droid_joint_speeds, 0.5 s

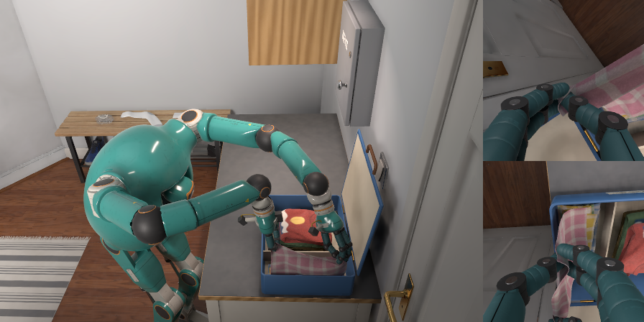R joints 126 54 -88 90 105 -78 -53, 559 -79 211, 16 8 -98, -43 90 0, 0, tips 0 -5 146, 12 1 147, -12 4 148. L joints 115 30 -77 48 -92 59 -153, 747 -14 187, 49 -28 -83, -80 22 -55, 0, tips 0 3 146, 12 -2 146, -12 -8 148. Torso joints 423. Base. Camera 940 -883 1187, -41 69 -59, 88 48 -4

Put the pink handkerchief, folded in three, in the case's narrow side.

[-0.02, 0.01, 0.00, 0.00, -0.02, 0.02, -0.01, 1.00, 0.000, 0.000, 0.000, 0.000, 0.000, 0.000, 0.000, 0.000, 0.000, -0.01, -0.03, 0.00, -0.04, 0.00, -0.02, 0.00, 1.00, 0.000, 0.000, 0.000, 0.000, 0.000, 0.000, 0.000, 0.000, 0.000, 0.000, 0.000, 0.000, 0.000]
